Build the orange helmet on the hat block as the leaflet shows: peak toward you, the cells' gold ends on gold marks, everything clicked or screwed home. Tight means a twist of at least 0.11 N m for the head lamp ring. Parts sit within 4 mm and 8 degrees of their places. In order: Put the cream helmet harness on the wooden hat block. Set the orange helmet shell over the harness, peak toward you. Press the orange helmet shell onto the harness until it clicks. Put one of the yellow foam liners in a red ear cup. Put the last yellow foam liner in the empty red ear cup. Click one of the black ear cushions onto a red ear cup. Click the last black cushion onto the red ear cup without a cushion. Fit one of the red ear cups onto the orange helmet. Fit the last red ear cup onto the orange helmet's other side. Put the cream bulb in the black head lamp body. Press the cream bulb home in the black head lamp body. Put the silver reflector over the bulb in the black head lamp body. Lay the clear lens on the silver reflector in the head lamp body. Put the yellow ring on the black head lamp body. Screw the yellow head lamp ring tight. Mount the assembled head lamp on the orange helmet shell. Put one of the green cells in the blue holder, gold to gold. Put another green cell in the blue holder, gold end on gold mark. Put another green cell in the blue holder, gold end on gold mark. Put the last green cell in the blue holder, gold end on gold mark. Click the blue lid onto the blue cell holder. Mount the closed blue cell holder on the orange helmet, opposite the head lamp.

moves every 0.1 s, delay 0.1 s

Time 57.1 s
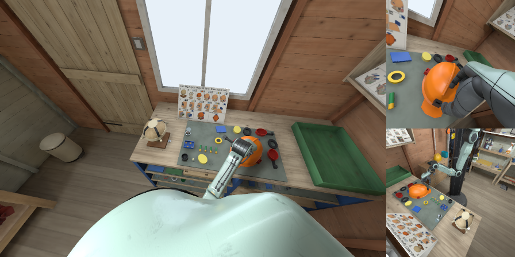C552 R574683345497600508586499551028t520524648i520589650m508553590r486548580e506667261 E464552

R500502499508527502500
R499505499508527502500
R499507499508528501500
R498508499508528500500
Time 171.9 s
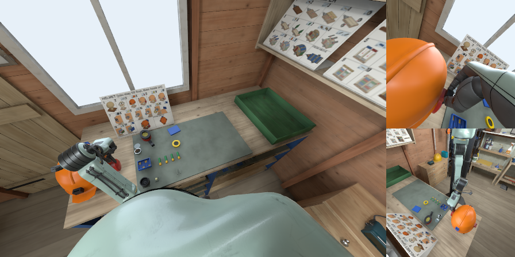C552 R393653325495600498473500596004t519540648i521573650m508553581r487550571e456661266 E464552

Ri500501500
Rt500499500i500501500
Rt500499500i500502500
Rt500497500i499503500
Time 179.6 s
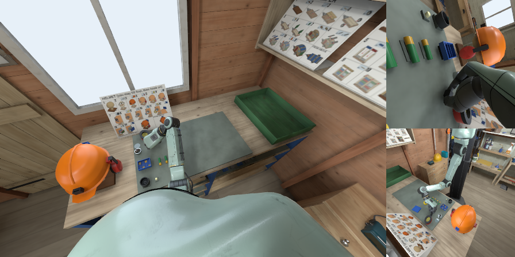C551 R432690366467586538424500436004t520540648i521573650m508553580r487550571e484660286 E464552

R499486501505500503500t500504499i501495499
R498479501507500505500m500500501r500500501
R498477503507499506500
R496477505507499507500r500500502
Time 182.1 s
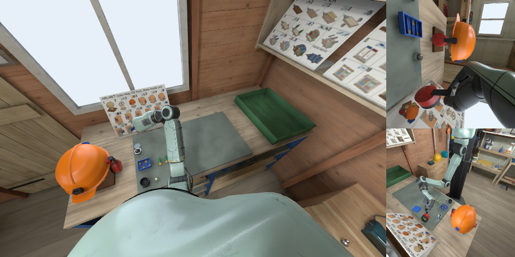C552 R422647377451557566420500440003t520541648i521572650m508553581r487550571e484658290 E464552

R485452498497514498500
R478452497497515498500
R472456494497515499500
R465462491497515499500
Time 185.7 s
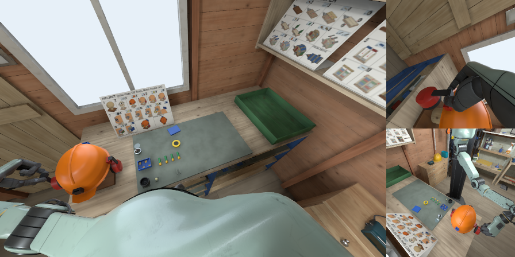C552 R327653303545588516467500594003t520541648i521572650m508553581r487550571e400612255 E464552

hold
hold
hold
hold
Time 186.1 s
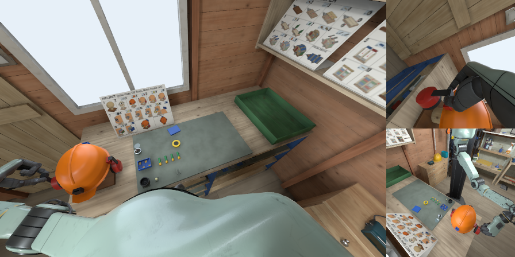C552 R328653303545588516467500594003t520541648i521572650m508553581r487550571e400612255 E464552

R502500501501499499500
R506500501502499499500
R509500502503499500500
R512500503503498500500
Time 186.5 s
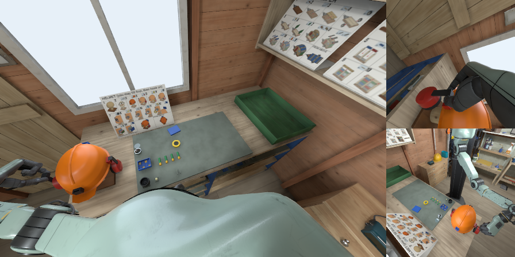C552 R329653303546587518466498594003t520541648i521572650m508553581r487550571e401614254 E464552

R514500504
R513500505
R510500504
R507500502
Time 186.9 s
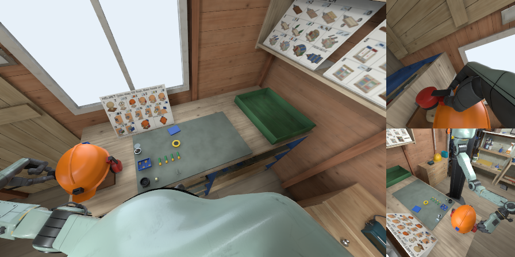C552 R335653305545587521464496593003t520541648i521572650m508553581r487550571e405622254 E464552

hold
hold
R500499500
hold
hold
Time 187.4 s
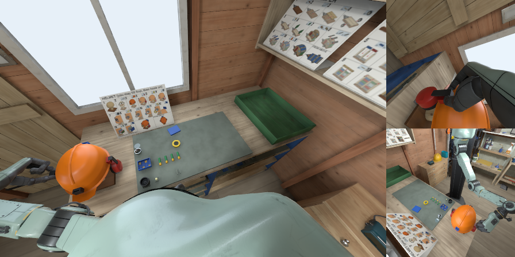C552 R336653305546587521464497593003t520541648i521572650m508553581r487550571e407624254 E464552

R500500500
R501500500500501500500
R501500500500501501500
R501501500t501504499i500497499m500500499
Rt500501500i500499500m500500499
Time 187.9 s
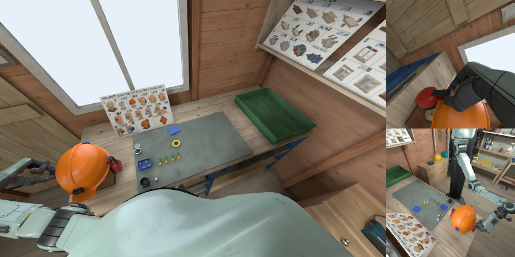C552 R336653305546587520465496594003t520541648i521572650m508553581r487550571e407624255 E464552

Rt500499500i500501500m500500501
Rm500500501
hold
R499500500
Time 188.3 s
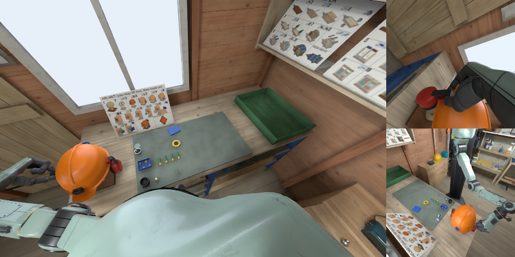C552 R336653305545587520465496594004t520540649i521573651m508553581r487550571e407624255 E464552

hold
R500499499
R502499499
R502500500
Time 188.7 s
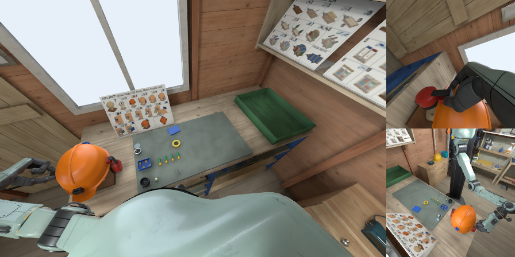C552 R336653305545587520465496594005t520539649i521573650m508553581r487550571e407624254 E464552

R501500502
R500500503
R499500502t500500499i499501500
R499500500t500496500i499505500
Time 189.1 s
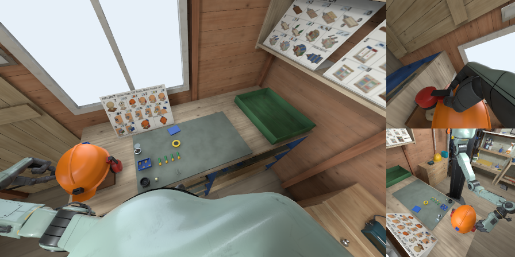C552 R336653306545587520465496594005t520539649i521573650m508553581r487550571e407625255 E464552

R499499498t500493500i499507499m500500503r500499504
R500499498t499492500i499505499r500499506
Rt500497500i500502500r500499506
Rm500500503r500499504
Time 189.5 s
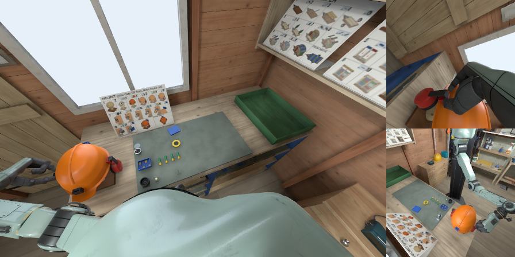C552 R336653305545587520465496594014t520533648i520579650m508553584r487549575e407624255 E464552

Rt500502500
Rm500500503r500500502
Rm499500503
hold
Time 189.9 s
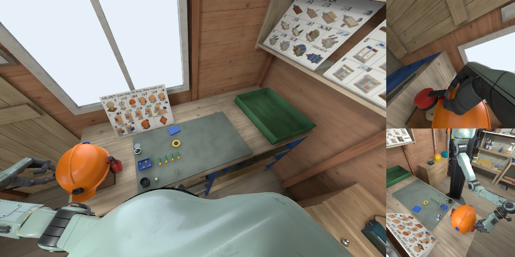C552 R336653305545587520465496594014t520533648i521579650m508553586r487548579e407624255 E464552

Rm500500502
hold
hold
hold
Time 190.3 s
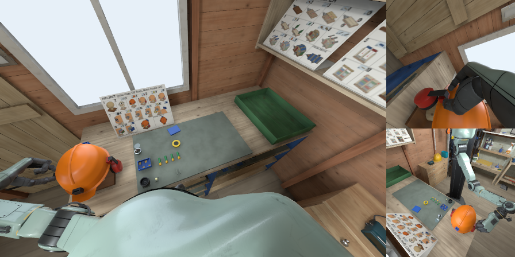C552 R336653305545587520465496594014t520534648i521579650m508553589r487549580e407624255 E464552

hold
hold
R498497499
R495494498
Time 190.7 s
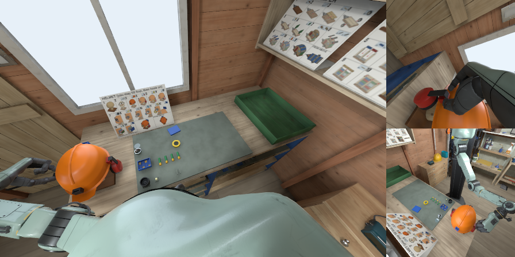C552 R336653305545587520465496594014t520534648i521579650m508553589r487549580e407624255 E464552

R491490497
R489487496
R491489497
R495493498
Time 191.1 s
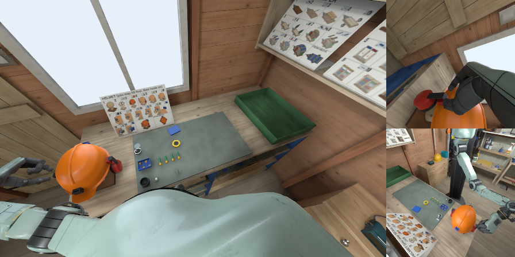C552 R333649304545587520465496594013t520534648i521579650m508553589r487549580e404619254 E464552

R498496499
hold
hold
hold
Rt499495501i499507501
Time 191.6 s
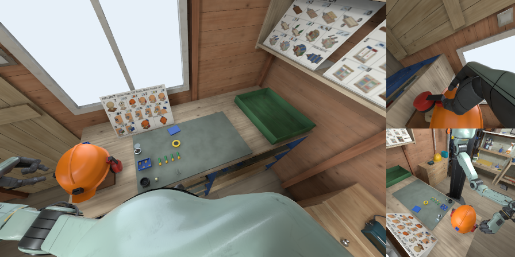C552 R331647304545587520465496594013t520534648i521579650m508553589r487549580e402617254 E464552

Rt499481503i498522502
Rt500465502i499536500
Rt500461498i500537497
Rt501472496i501525496
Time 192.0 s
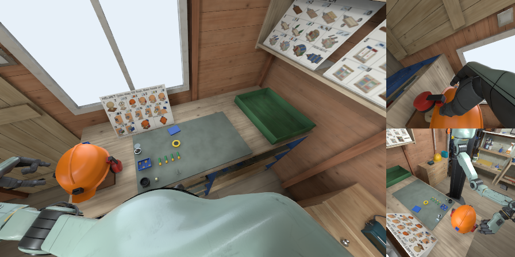C552 R331647304545587520465496594054t519508652i519608652m508553589r487549580e402617254 E464552

hold
R500500500i500503499
hold
hold
B499500503
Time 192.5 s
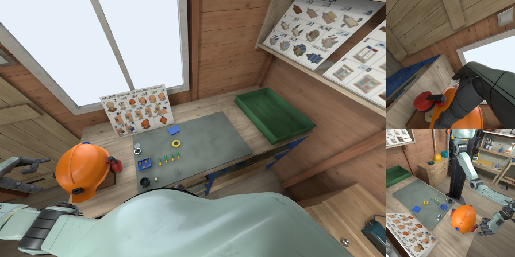C552 R331647304545587520465496594082t520488648i520625648m508553589r487549580e402617254 E464552

B498500510
B496500518
B494500524
R500500498 B492500531
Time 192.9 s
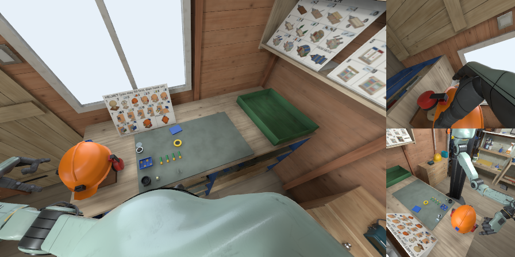C552 R331647303545587520465496594083t520488648i520625648m508553589r487549580e402617254 E464552

B490500537
B489500543
R500499499 B488499548
B486499553
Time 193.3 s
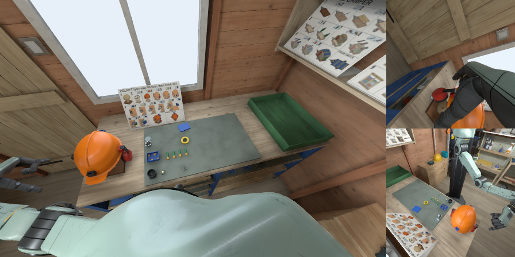C552 R331647303545587520465496594083t520487648i520625648m508553589r487549580e402617254 E464552

B485499556
B484499559
B484499563
B483499565
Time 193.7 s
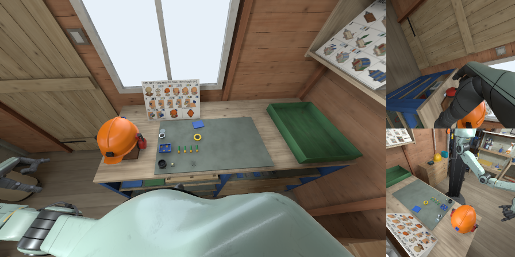C552 R331647303545587520465496594083t520487648i520625648m508553589r487549580e402617254 E464552

R500500499 B483499566
B482499567
B483499566
B483499565
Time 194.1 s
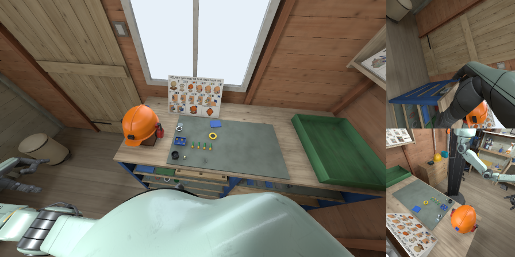C552 R331647303545587520465496594083t520487648i520625648m508553589r487549580e402617254 E464552

B483499564
B484499562
B485499559
B486499554
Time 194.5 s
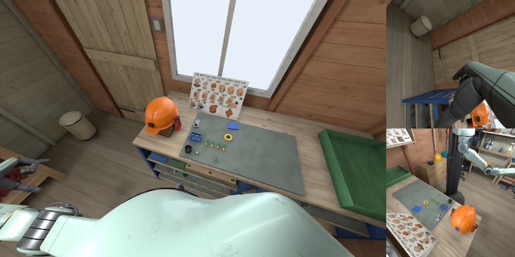C552 R331647303545587520465496594083t520487648i520625648m508553589r487549580e402617254 E464552

B486499550
R500500502 B488499545
B490499540
B491499534
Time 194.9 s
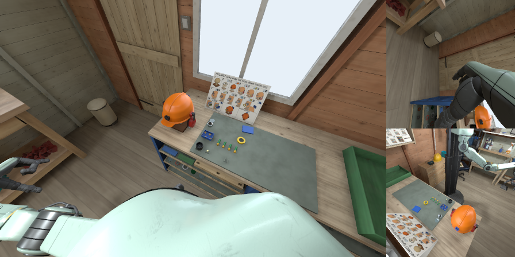C551 R331647303545587520465496594083t520487648i520625648m508553589r487549580e402617254 E464552

R501500501 B492500528
B494500521
R501500501 B497500514
R500500502 B498500508
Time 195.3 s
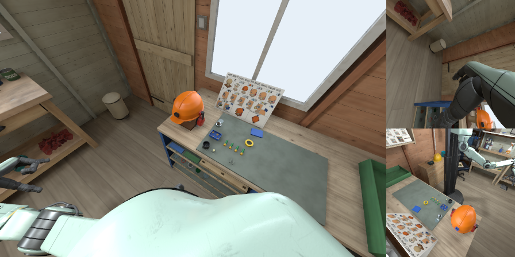C551 R331647303545587521465496594083t520487648i520625648m508553589r487549580e402617254 E464552

hold
R500500501
hold
hold
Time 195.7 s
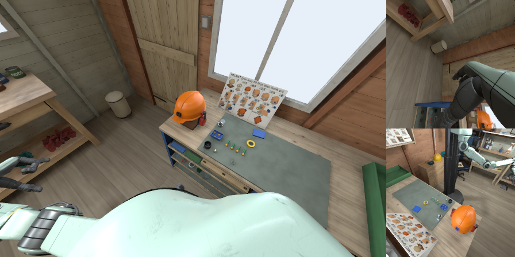C552 R331647304545587520465496594083t520487648i520625648m508553589r487549580e402617254 E464552

hold
hold
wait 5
R505500503t500505501i500494502
R511501506499500502500t500509501i500490502
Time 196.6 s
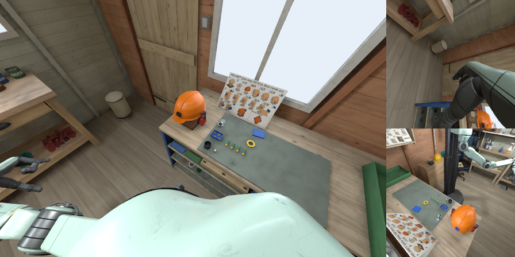C552 R331647304545587520465496594083t520488648i520625648m508553589r487549580e402617254 E464552

R521503512498500503500t500511501i500488501
R530503517498500504500t499511500i500489500
R536503520498500504500t499511500i500490500
R539503521498500505500t500511500i500490500
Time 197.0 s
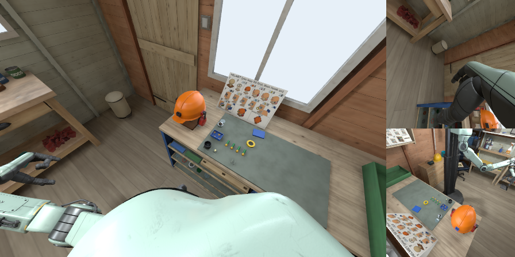C552 R342648309540590518465497594062t520501649i520610650m508553589r487549580e409627257 E464552

R542505522498500505500t500510497i500489494
R545505524497500505500t500510490i500490488
R548505526497500506500t501511484i501491484
R552506527497501506500t501508485i502492486
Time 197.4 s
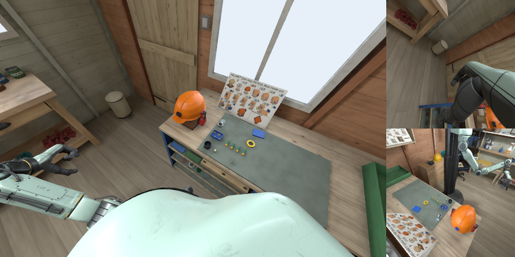C552 R361650319531594515465497593040t520515643i520595641m508553589r487549580e424642262 E464552

R556507527496501506500t502506489i502491492
R558506527496500507500t502507495i502490497
R559506526496500507500t501509497i501490499
R559507524497501507500t500510499i501490500
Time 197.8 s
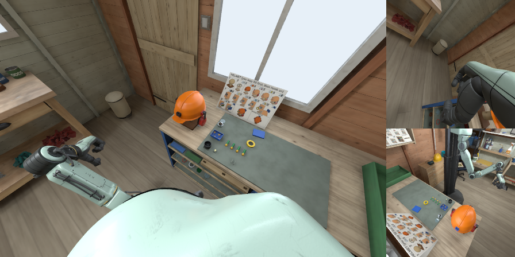C552 R386653330519598510465498594024t522525629i523583631m508553589r487549580e442654267 E464552

R560507523497503507500i501495500
R560507521497507507500t500506500i500496500
R560507520497510507500t500504500i500499500
R560507518497514507500t500497500i500496499m500499499r500500499
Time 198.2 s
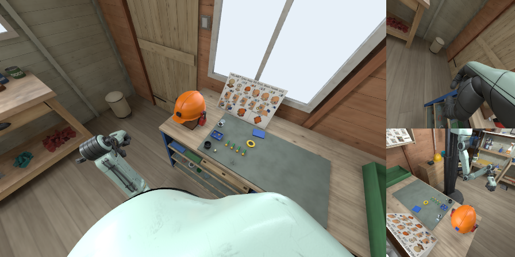C552 R412657339508600504472498596011t522535629i523576631m508553589r487549580e461662269 E464552

R561507516498518507500t500497500i500499500m500499500r500499500
R562508515498521507500t500501500r500499500
R563508513499522507500t500504500r500500501
R562508511500521505500t500505500
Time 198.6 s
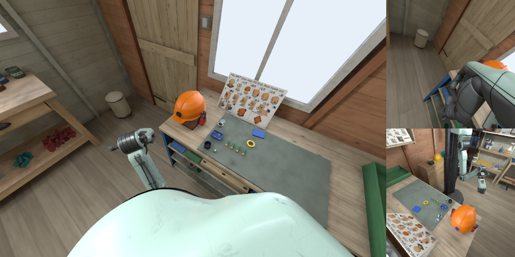C552 R439660346495600500499500600010t522534629i524574630m508552589r487548580e475666266 E464552

R562508510500521503500t500501499i500499499r500501499
R561508509500521502500t501500500i500501500r500500499
R561509508501522500500t500499500i500499500
R562509507501522499500t500502499i500498499m500500498r500500498
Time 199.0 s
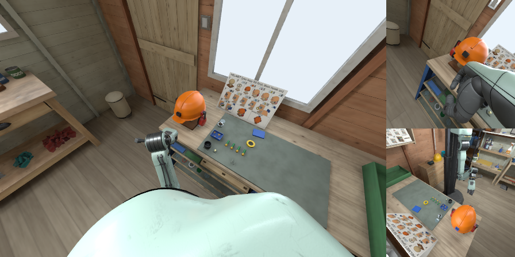C552 R467663349489599503531501595008t522537628i524575630m508552589r487548579e485668261 E464552

R562509506500521499500t500502499m500500496r500500496
R561509506500521498500t500501500i500501500m500501501r500500501
R561509505500522498500
R561510504500522498500t500500501
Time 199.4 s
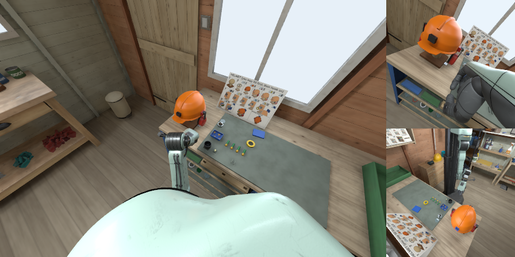C552 R494667351490599506559501580006t522538628i524574630m508552588r487548578e490669258 E464552

R561511504500521498500
R560513503500521498500
R557516503500520499500
R548518502500517499500
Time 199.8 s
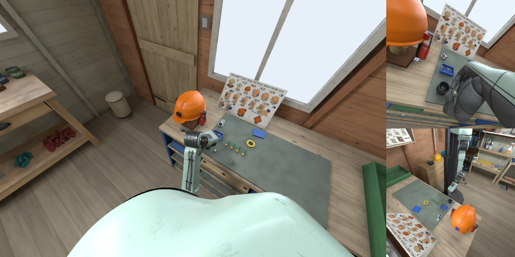C552 R521673352493599508582501558007t522538629i524575630m508553590r487548580e493669259 E464552

R537517502500514498500
R522514502500509498500
R510510502500505498500
R504506501
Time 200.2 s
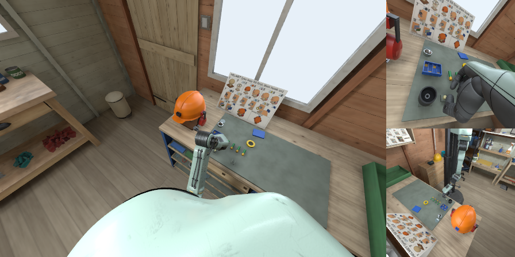C552 R535680352494599509591501542007t522538629i524575630m508553590r487548580e495668260 E464552

hold
hold
hold
hold
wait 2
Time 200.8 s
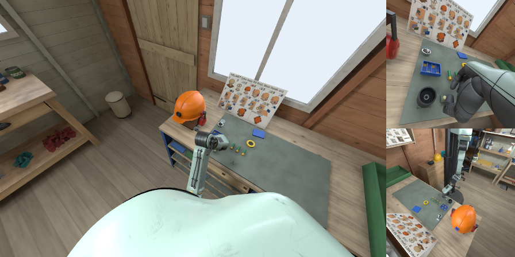C552 R536680353496599509591500541007t522538629i524575630m508553590r487548580e495669259 E464552

R499500500
hold
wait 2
R502506500
R503512500500501500500
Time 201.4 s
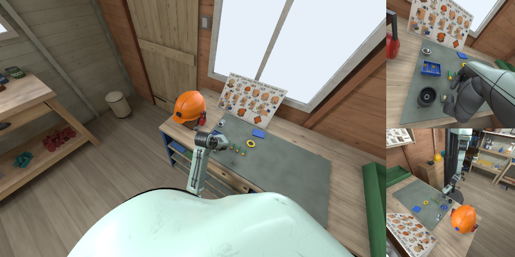C552 R536681353496599509591500541007t522538629i524575630m508553590r487548580e495669259 E464552

R504518500
R504521499501501500500
R502518499
R500512500
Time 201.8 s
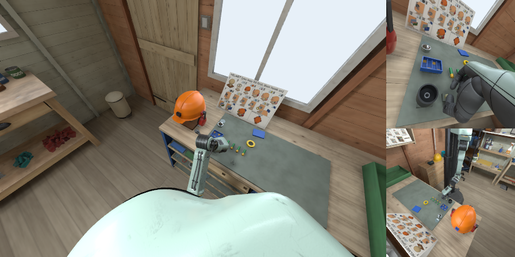C552 R537688352496599510592500540007t522538629i524575630m508553590r487548580e495669256 E464552

R500507500500500500500
R500504500
hold
hold
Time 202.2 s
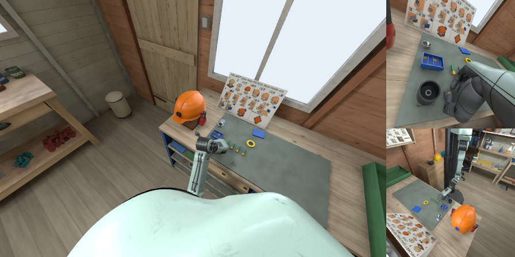C552 R538692353496599510592500540007t522538629i524575630m508553590r487548580e494669254 E464552

Rt500502500i500499500
Rt500505500i500496501
R500501500
Ri501495500
Rt500503500i501494500
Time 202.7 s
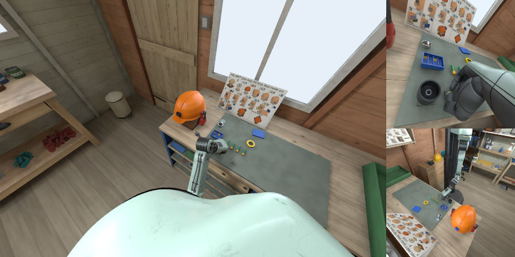C552 R538692353496599510592500540001t522542629i524571631m508553590r487548580e494669254 E464552

hold
Rt500503500i500495500
Rt500500499i500498499
Rt501503497i501497497m500500497r500500497
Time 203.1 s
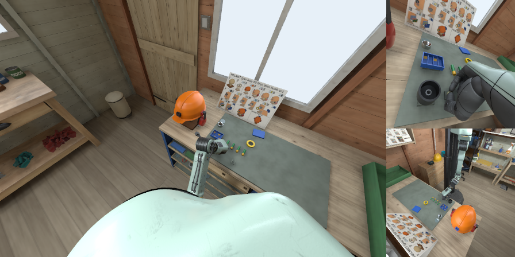C552 R538692353496599510592500540000t522543630i524567632m508553590r487548580e494669254 E464552

Rm500499496r500500496
Rt501505498i501496498
Rm500500496r500500496
Rm500500496
